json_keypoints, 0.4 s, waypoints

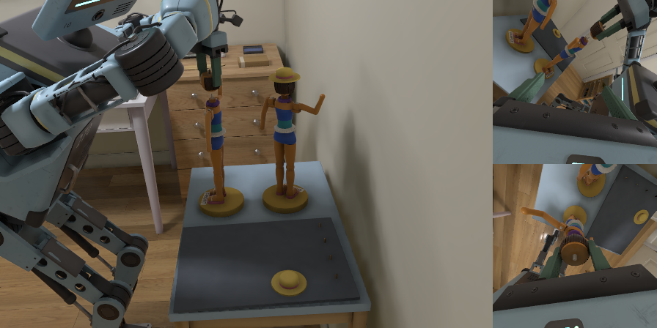R 444 11 386, 1 1 -100, 66 -75 0, 48. L 387 261 364, 9 -90 -43, -71 -36 60, 110. Base. Camera 595 -1066 741, -6 87 -49, 100 4 -5
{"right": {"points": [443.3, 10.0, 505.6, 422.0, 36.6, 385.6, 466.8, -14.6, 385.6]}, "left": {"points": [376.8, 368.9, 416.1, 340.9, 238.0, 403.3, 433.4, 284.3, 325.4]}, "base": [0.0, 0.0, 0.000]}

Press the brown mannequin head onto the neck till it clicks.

{"right": {"points": [443.0, 11.6, 503.6, 423.9, 36.3, 383.6, 464.8, -10.3, 383.5]}, "left": {"points": [376.4, 367.8, 416.4, 339.8, 237.1, 403.0, 433.1, 283.1, 325.7]}}
